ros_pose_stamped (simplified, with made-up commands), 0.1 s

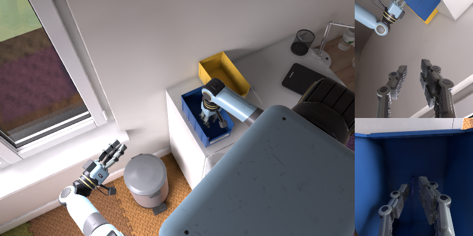R 350 -350 39, -2 0 -100, 35 94 0, 18. L 475 -2 185, 8 -100 3, 78 4 -62, 25. Camera 33 167 1171, 33 -34 -88, -74 -68 -2
right_pose: {position: {x: 0.3501, y: -0.3502, z: 0.0391}, orientation: {x: -0.179, y: -0.984, z: 0.001, w: 0.009}}
right_gripper: {position: 0.0180}
left_pose: {position: {x: 0.4749, y: -0.0019, z: 0.1845}, orientation: {x: 0.280, y: 0.637, z: -0.634, w: 0.338}}
left_gripper: {position: 0.0245}

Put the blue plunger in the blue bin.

right_pose: {position: {x: 0.3502, y: -0.3501, z: 0.0394}, orientation: {x: -0.179, y: -0.984, z: 0.001, w: 0.009}}
